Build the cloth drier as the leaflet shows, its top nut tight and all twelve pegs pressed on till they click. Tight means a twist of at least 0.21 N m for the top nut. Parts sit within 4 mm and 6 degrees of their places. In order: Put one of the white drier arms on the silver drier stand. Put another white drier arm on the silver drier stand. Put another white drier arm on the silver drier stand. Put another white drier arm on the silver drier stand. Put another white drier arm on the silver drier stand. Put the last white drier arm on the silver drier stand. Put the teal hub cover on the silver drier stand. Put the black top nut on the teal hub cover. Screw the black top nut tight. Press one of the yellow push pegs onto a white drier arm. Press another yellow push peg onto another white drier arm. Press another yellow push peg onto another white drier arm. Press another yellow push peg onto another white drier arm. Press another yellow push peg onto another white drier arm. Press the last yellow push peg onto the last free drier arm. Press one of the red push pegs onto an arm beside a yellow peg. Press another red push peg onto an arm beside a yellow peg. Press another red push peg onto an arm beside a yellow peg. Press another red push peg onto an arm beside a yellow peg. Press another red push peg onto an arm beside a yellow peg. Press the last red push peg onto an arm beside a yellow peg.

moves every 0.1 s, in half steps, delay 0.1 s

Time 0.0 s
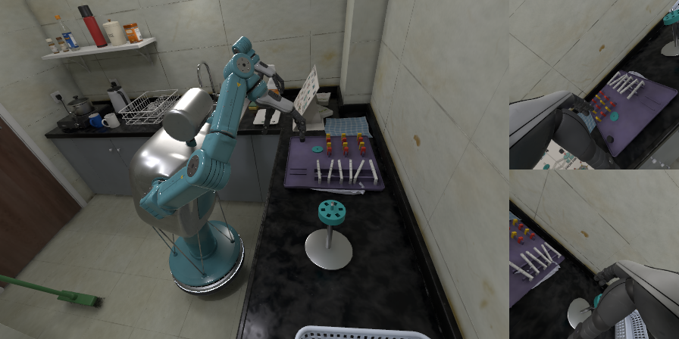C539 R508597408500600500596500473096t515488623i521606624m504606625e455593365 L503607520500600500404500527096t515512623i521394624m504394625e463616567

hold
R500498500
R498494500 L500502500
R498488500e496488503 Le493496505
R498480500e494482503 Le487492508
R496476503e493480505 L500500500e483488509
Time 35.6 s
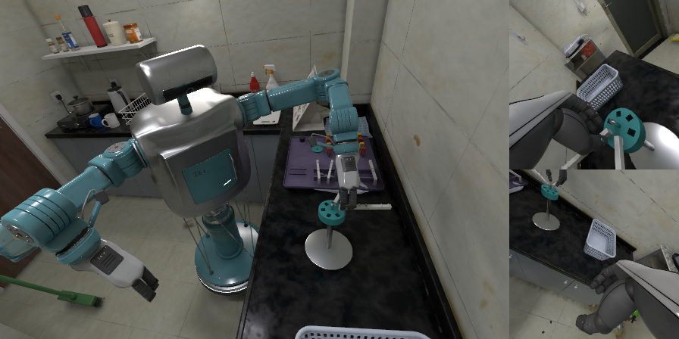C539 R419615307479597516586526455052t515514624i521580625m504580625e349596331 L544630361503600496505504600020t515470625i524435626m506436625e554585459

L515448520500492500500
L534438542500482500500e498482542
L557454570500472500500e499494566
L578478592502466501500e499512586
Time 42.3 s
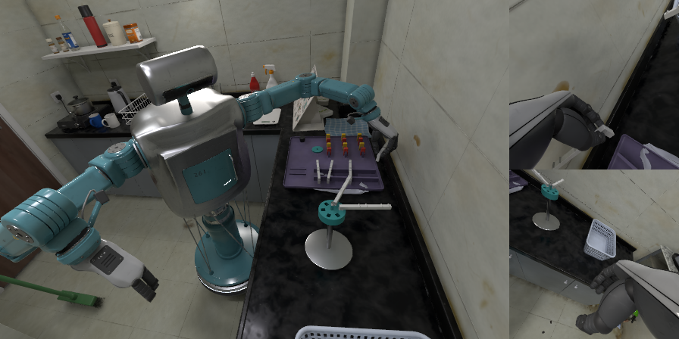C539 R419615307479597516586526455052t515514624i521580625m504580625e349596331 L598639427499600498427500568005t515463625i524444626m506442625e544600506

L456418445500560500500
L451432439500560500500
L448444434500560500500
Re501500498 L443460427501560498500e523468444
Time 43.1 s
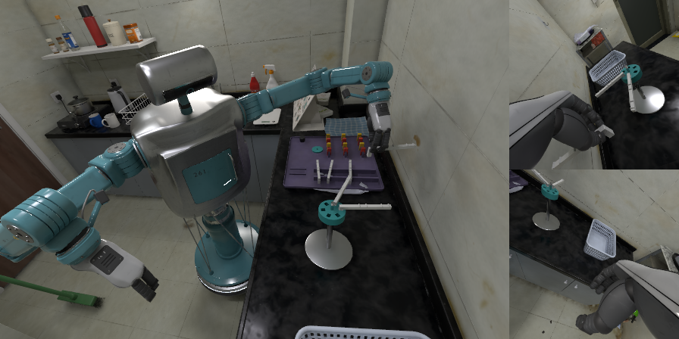C539 R419615307479597515585526455052t515514624i521580625m504580625e349596331 L576618400499600500503500600005t515463625i524444626m506442625e553591486

L435500418500560500500
L434500415500558500500e506480405
L431502416500558500500e498482399
L431500416497558500500e491484391
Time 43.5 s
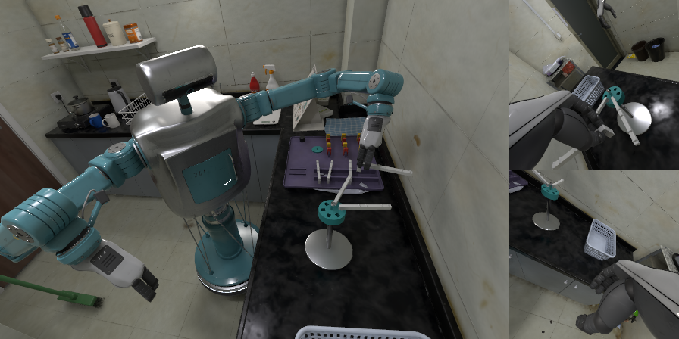C539 R419615307479597515585526455052t515514624i521580625m504580625e349596330 L562618382499600501546499589005t515463625i524444626m506442625e555587467

L431500416497556500500
L438506421498552499500
L442514429500546500500
L453526443500538500500
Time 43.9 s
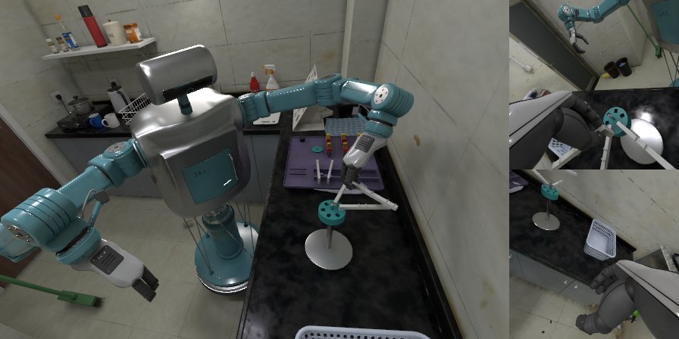C539 R419615307479597515585526455052t515514624i521580625m504580625e349596331 L548619364500600500578500562005t515463625i524444626m506442625e552585443

L466536458498530499500t503489496i498507497
L480540474498520499500
L490532487
L498520496
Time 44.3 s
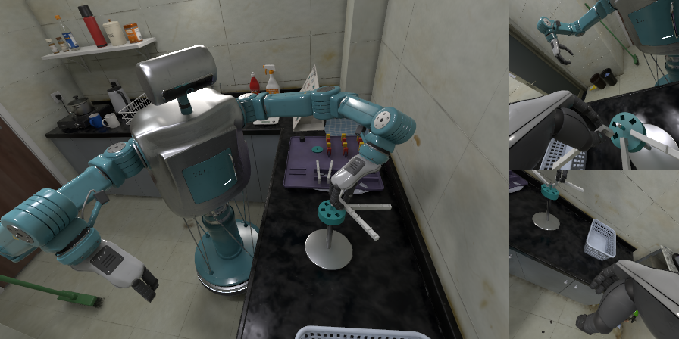C539 R419615307479597515586526455052t515514624i521580625m504580625e349596331 L539626354500600500591500541005t515463624i524444625m506442625e546589428

L500510500500500500500
hold
hold
hold
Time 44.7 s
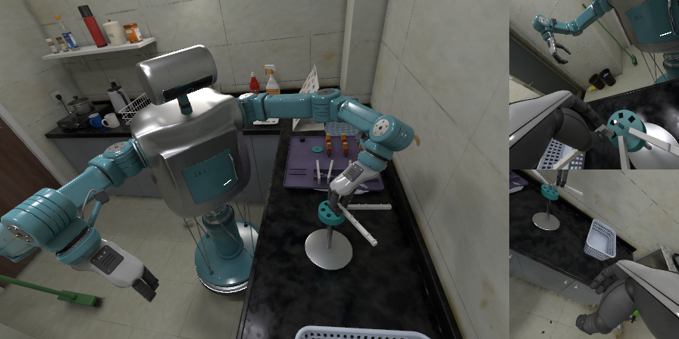C539 R419615307479597515586526455052t515514624i521580625m504580625e349596331 L539628354500600500591500541005t515464624i524444625m506442625e546590428

L500504500494496501500
L500510503490492503500
L500514503492494504500t501489497i499507498e514506524
L500514500
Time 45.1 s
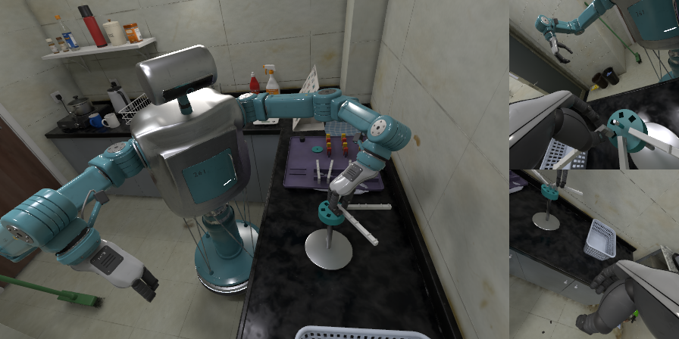C539 R419615307479597516586526455052t515514624i521580625m504580625e349596331 L539630354499600496590503544005t515464624i524444625m506442625e548591431

L498514499
L500510500
L502506501
hold
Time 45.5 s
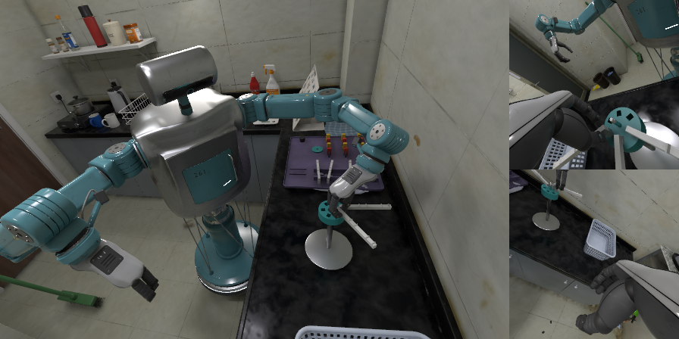C539 R419615307479597515586526455052t515514624i521580625m504580625e349597330 L539632354498600495589504545005t515464625i524444626m506442625e548592433

hold
hold
L500508500504500501500
L498514499508500503500
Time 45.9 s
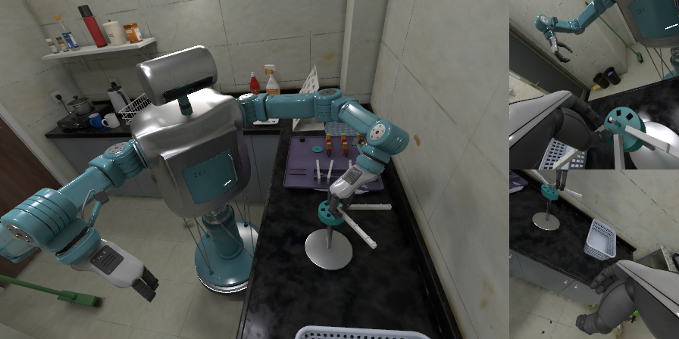C539 R419615307479597515586526455052t515514624i521580625m504580625e349597330 L539633354498600496589504545005t515464625i524444626m506442625e548592432

L498518499506502502500
L500516500
L500510500
hold
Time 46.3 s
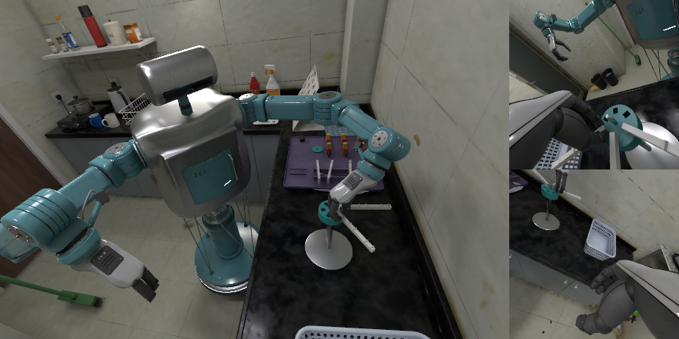C539 R419615307479597516586526455052t515514624i521580625m504580625e349597330 L539636354497600499590504544005t515464625i524444626m506442625e548594430

hold
Lt502492497i499505498m500504498
L500498500t501497499i500502499m500501499
L500496500t500501500i500499500m500499500
L500494500t500501500i500498500m500498500
L500492500t500502500i500498500m500498500
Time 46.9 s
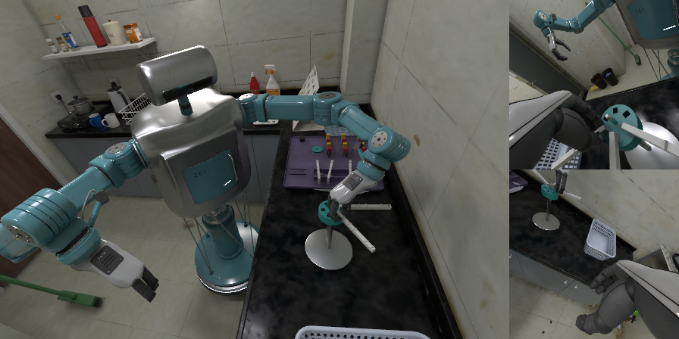C539 R419615307479597516586526455052t515514624i521580625m504580625e349597330 L539636354497600499590503544008t515465625i524443626m506441625e548594430

L500490500t500502500i500498500m500497500
L500482500t500505500i500493500m500494500
L500474500m500496500
L499468502
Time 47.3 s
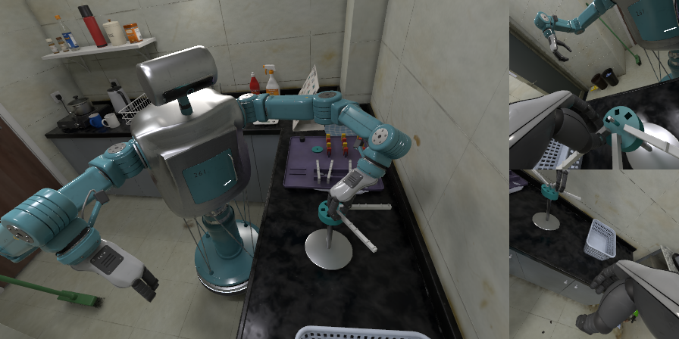C539 R419615307479597516586526455052t515514624i521580625m504580625e349597330 L539633354497600499590504544013t514468625i524440626m506438625e547593430

L499462504t501501500
L503448525500502500500e505468519
L506438553500506500500e515468545
L508454593500512500500e530482575
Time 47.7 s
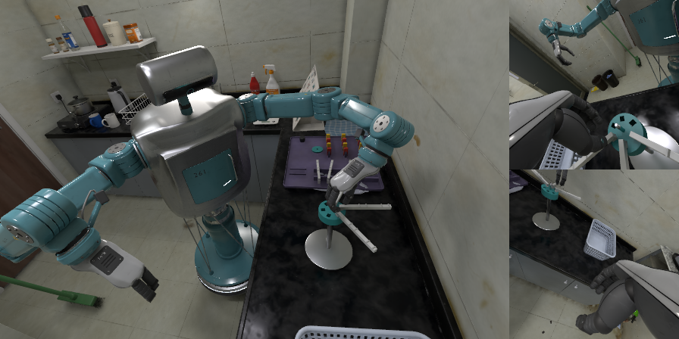C539 R419615307479597516586526455052t515514624i521580625m504580625e349596330 L539625356497600499590504543020t515471625i524435626m506436625e547588432

L510478620501516498500
L512494634503518500500
L512498637502520501500
L512500637502520501500
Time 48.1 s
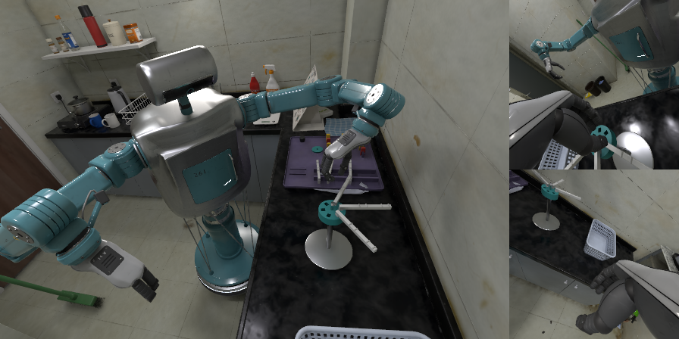C539 R419615307479597516586526455052t515514624i521580625m504580625e349596330 L541618380498600499594502534020t515471625i524435626m506436625e554587452

L512502637503520500500e503510606
L512502637503522500500
L512504637500522500500
L513526630500522500500
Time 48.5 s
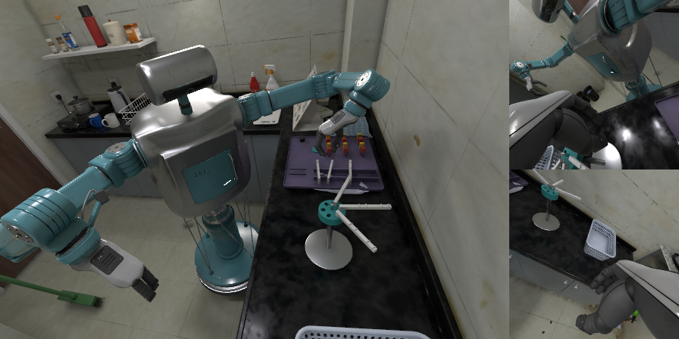C539 R419615307479597516586526455052t515514624i521580625m504580625e349596331 L544618409498600499598502519020t515471625i524435626m506436625e555590476

L512554618503522500500
L509586596503522500500
L506608573503520500500
L505620555503520500500
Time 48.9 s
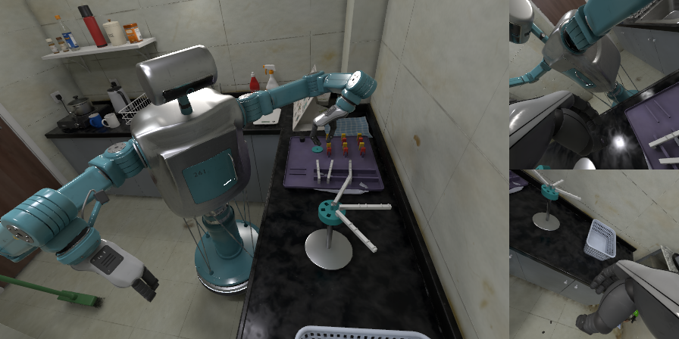C539 R419615307479597516586526455052t515514624i521580625m504580625e349596331 L546629434499600499600501503020t515471625i524435626m506436625e550597496

L504622541501518498500
L502614527501516498500
L501602518501514498500
L501586508498510499500
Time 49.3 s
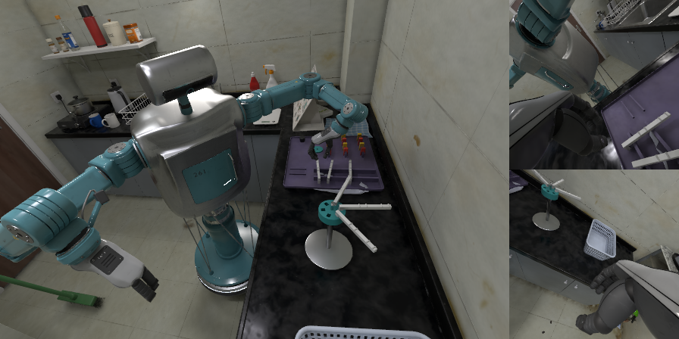C539 R419615307479597516586526455052t515514624i521580625m504580625e349596331 L547655444499600500599501490020t515471625i524435626m506436625e547600502

L501570506498508499500
L500552503
L500538500
L500520500
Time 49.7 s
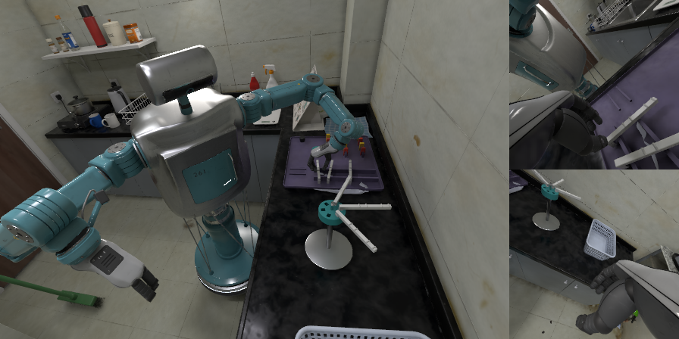C539 R419615307479597515586526455052t515514624i521580625m504580625e349596331 L547671445500600500599500484020t515471625i524435626m506436625e548602500

hold
L500500500500502500500
hold
L500498500500500500500
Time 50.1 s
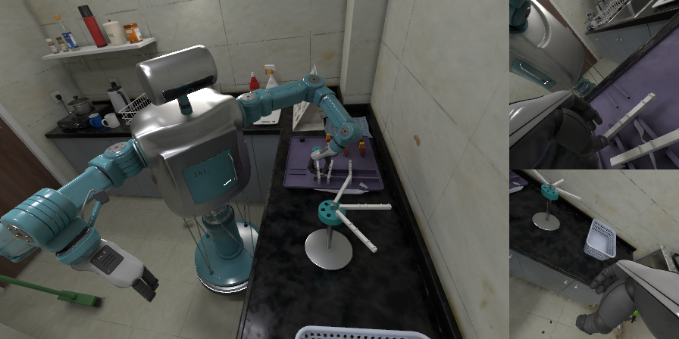C539 R419615307479597515586526455052t515514624i521580625m504580625e349596331 L547673445500600500599500483020t515471625i524435626m506436625e548602499

L500500500
L500512500497498500500
L500524503494496501500
L500528503
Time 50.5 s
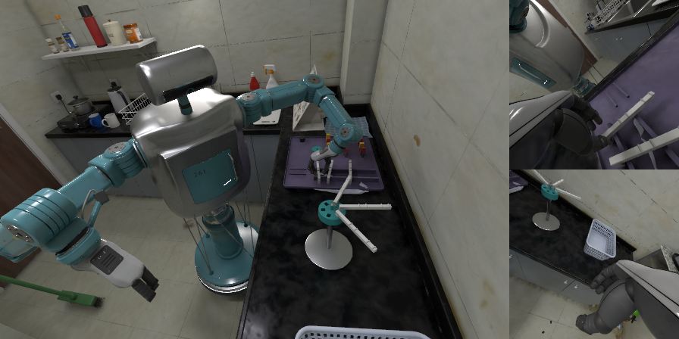C539 R419615307479597516586526455052t515514624i521580625m504580625e349596331 L547675445500600499599500484020t515471625i524435626m506436625e548602499

L499526502499500502500
L498520499
L500512500
L500506500
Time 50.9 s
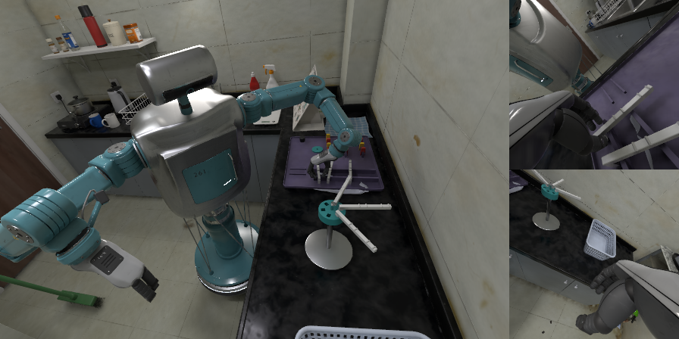C539 R419615307479597516586526455052t515514624i521580625m504580625e349596331 L547680445499600498599501485020t515471625i524435626m506436625e549603498

L500502500
hold
Lt500496500i499504500m500503500
Lt500494500i499506500m500505500
Lt500494500i500506500
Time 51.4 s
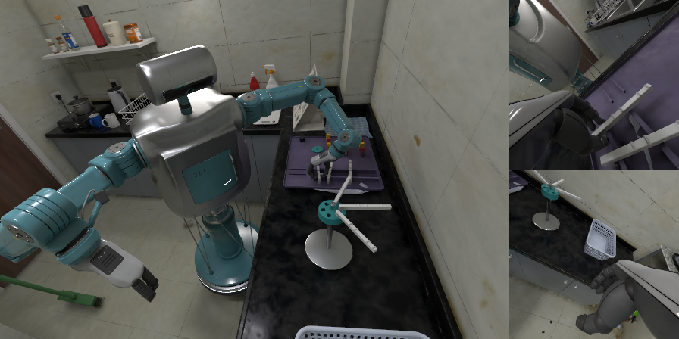C539 R419615307479597516586526455052t515514624i521580625m504580625e349596331 L547681445499600498599501485017t515469625i524437626m506437625e549603498

Lt500494500i500506500m500505500
Lt500494500i500506500m500505500
Lt500499500i500503500m500505500
Lt500496498i499503498m500501499
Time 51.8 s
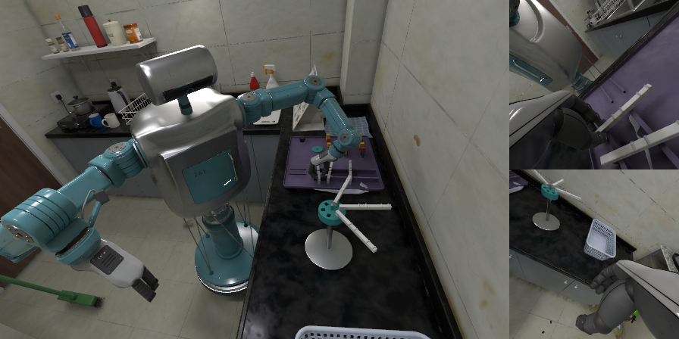C539 R419615307479597516586526455052t515514624i521580625m504580625e349596331 L547680445499600498599501485007t515464625i524442626m506442626e549603498

Lt501491497i499504498m500502498
Lt501486496i499505498m500503498
Lt501488496m500504498
Li499507498m500505498
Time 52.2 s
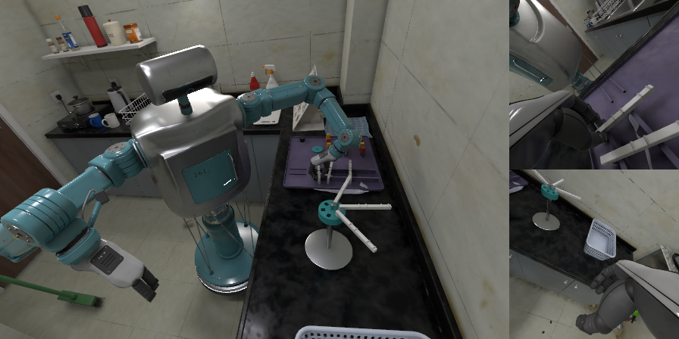C539 R419615307479597516586526455052t515514624i521580625m504580625e349596331 L547680445499600498599501485006t515463625i524443626m506442625e549603498

hold
hold
hold
hold
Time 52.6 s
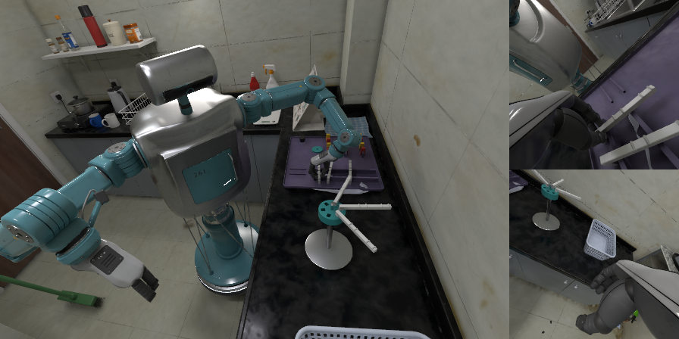C539 R419615307479597516586526455052t515514624i521580625m504580625e349596331 L547680445499600498599501485005t515463624i524443626m507442625e549603498

L500496500
L500492500
L500484500
L500478500
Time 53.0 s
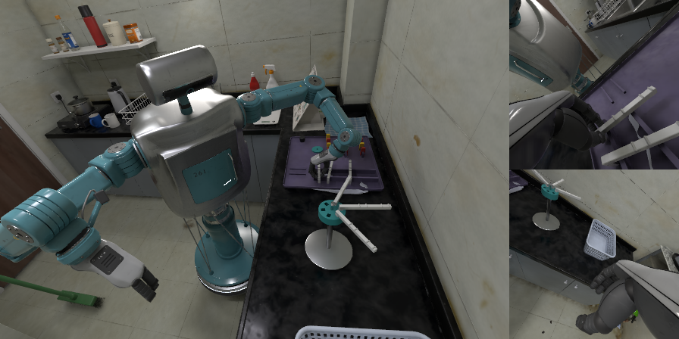C539 R419615307479597516586526455052t515514624i521580625m504580625e349596331 L547679445499600498599501485005t515463624i524443626m507442625e549603498

L500472500
L500468500
L500478500
hold
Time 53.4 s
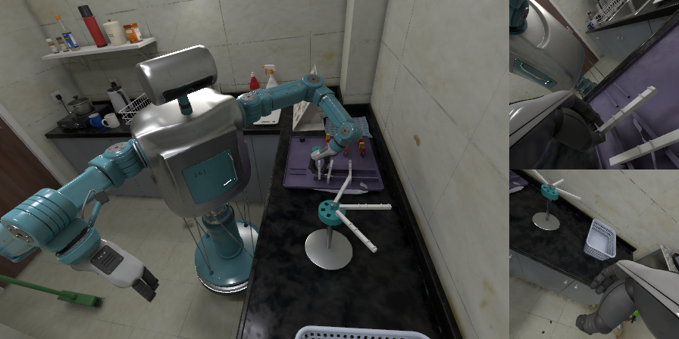C539 R419615307479597516586526455052t515514624i521580625m504580625e349596331 L547673445499600497599501485005t515463624i524443626m507442625e548602500

hold
hold
hold
hold
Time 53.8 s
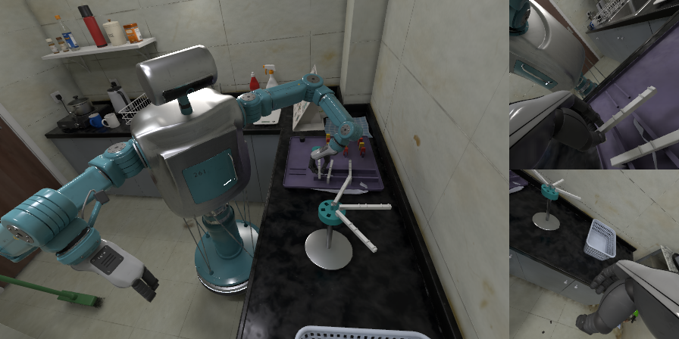C539 R419615307479597516586526455052t515514624i521580625m504580625e349596331 L547673445499600498599501485005t515463624i524443626m507442625e548602500

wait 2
L501472498500498500500t502489497
L500442497500494500500
L498416493500492500500
L497400490500488500500
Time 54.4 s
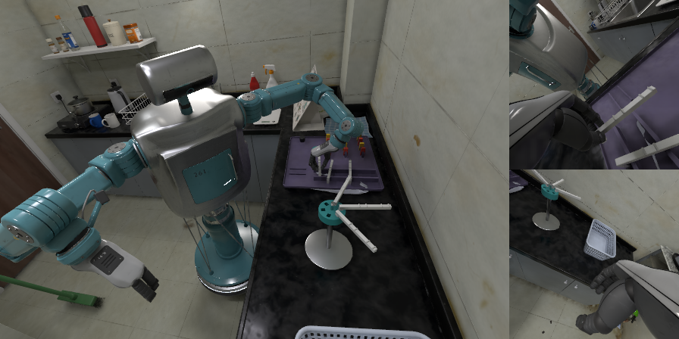C539 R419615307479597516586526455052t515514624i521580625m504580625e349596331 L547665445499600497599501487005t515463625i524443626m507442625e546600503

L498386480502484501500
L495378471503482500500
L492378458503482500500
L489384446502480501500
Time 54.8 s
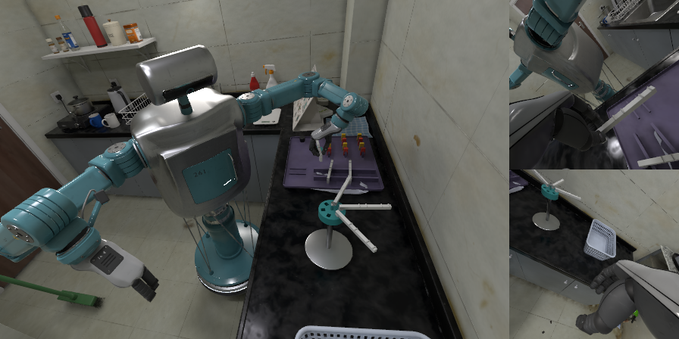C539 R419615307479597516586526455052t515514624i521580625m504580625e349596331 L546643441500600498600500498005t515463625i524443626m507442625e546599503

L486398428502480501500
L482416407502480501500
L478450386500478500500e529474411
L476480375500478500500e522478408
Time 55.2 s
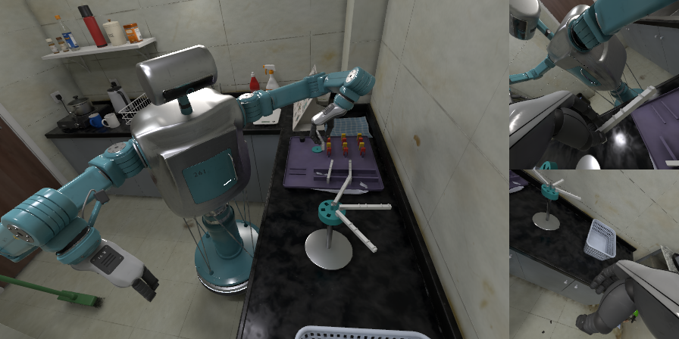C539 R419615307479597515585526455052t515514624i521580625m504580625e349596331 L543621426500600499599500512005t515463625i524443626m507442625e552596489

L476496372500480500500e515482403
L474502371500480500500
L475502373500480500500
L477504380499482502500
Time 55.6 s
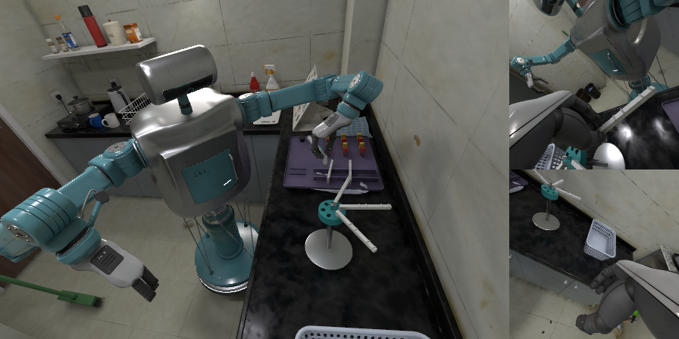C539 R419615307479597515586526455052t515514624i521580625m504580625e349596331 L538618399500600500596500527005t515463625i524443626m507442625e556592468

L480512396497484500500
L482522412498488499500
L487534436498490499500
L493542457498492499500
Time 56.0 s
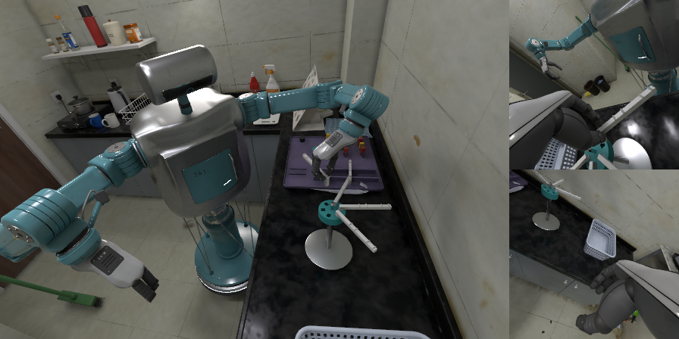C539 R419615307479597515585526455052t515514624i521580625m504580625e349596331 L533621375500600501592500539005t515463625i524443626m507442625e554592448

L497538478
L500528490e500504500
L500516497
hold
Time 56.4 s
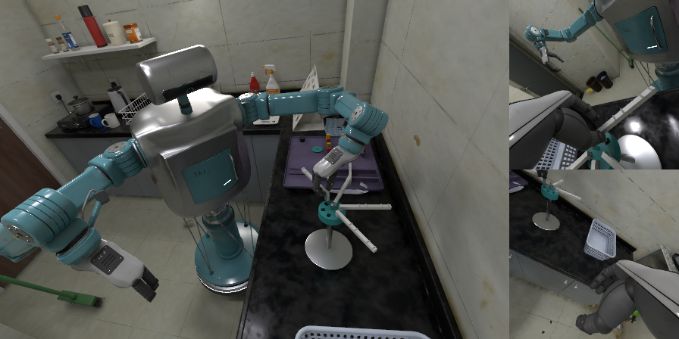C539 R419615307479597515586526455052t515514624i521580625m504580625e349596331 L532628370500600500591500541005t515463625i524443626m507442625e553594446

Lt503489496
L500500500
L500500500502500501500
L501502496504496508500
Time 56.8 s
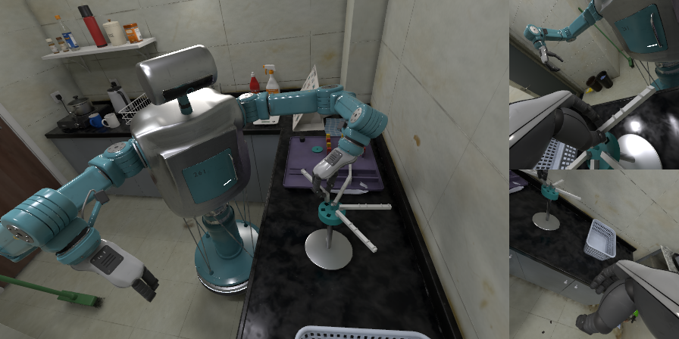C539 R419615307479597516586526455052t515514624i521580625m504580625e349596331 L532628370500600500591500541005t516463624i524443626m507442625e554593446

L503506492506492515500
L502508494
L500508497502498504500
L500510500
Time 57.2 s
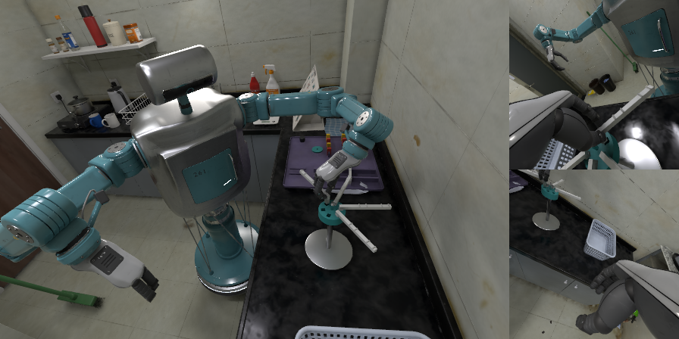C539 R419615307479597516586526455052t515514624i521580625m504580625e349596331 L532629369493600503590505544005t516463624i524443626m507443625e553595445

L500512500
L502512501
L500510500
L500506500
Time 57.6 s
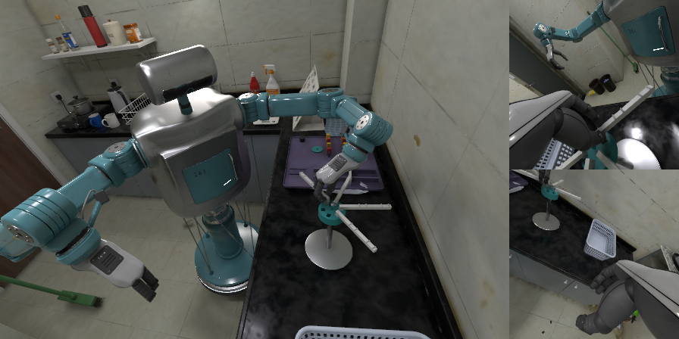C539 R419615307479597516586526455052t515514624i521580625m504580625e349596331 L532632369492600503589505545005t516463624i524443626m507443625e553596445

hold
hold
L500508500498502499500
L500514500497506500500
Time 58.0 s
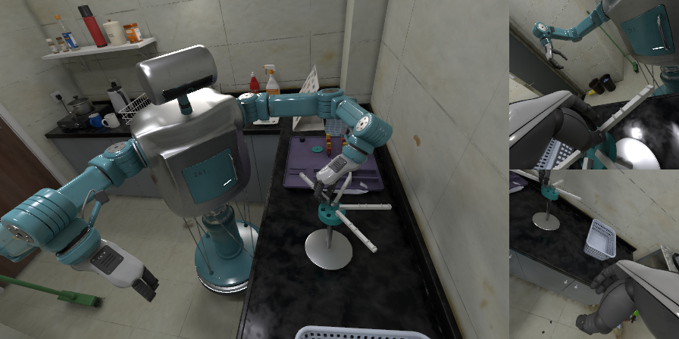C539 R419615307479597516586526455052t515514624i521580625m504580625e349596331 L532633369493600503590505544005t516463624i524443626m507443625e553597445

L500516500
L500516500
hold
hold
